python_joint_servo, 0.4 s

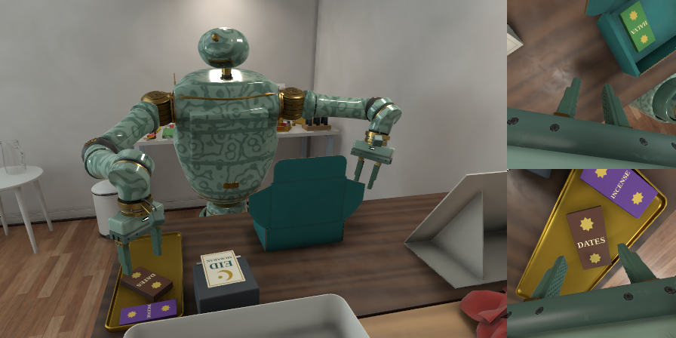R joints 86 32 -62 68 110 -123 26, 641 -269 76, 1 -1 -100, 73 -68 1, 74. L joints 86 77 -66 112 129 -101 20, 478 354 141, 10 -26 -96, -71 -69 11, 32. Torso joints 206. Base. Camera 1308 -156 518, -92 19 -34, 21 98 0
right.servo_j([1.494, 0.562, -1.079, 1.185, 1.929, -2.155, 0.451])
right.gripper.move(0.074)
left.servo_j([1.509, 1.350, -1.154, 1.950, 2.257, -1.771, 0.352])
left.gripper.move(0.032)
torso.move(0.206)
base.move(0.000, 0.000, 0.000)

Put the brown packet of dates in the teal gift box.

right.servo_j([1.416, 0.530, -1.066, 1.124, 1.802, -2.041, 0.350])
